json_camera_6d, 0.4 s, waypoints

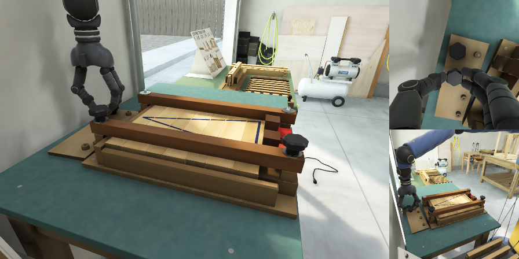R -276 -72 665, -1 88 47, 100 5 -7, 29, tips 0 -26 176, 15 24 178, -15 27 178. Base. Camera 310, 1 -89 -46
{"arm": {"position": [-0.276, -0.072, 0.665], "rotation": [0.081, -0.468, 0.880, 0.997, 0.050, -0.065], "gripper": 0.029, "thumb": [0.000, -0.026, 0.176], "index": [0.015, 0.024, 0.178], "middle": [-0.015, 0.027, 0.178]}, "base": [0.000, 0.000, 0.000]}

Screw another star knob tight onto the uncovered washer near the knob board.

{"arm": {"position": [-0.243, -0.116, 0.649], "rotation": [-0.287, -0.455, 0.843, 0.958, -0.119, 0.261], "gripper": 0.015, "thumb": [0.000, -0.016, 0.173], "index": [0.015, 0.018, 0.176], "middle": [-0.015, 0.018, 0.175]}, "base": [0.000, 0.000, 0.000]}
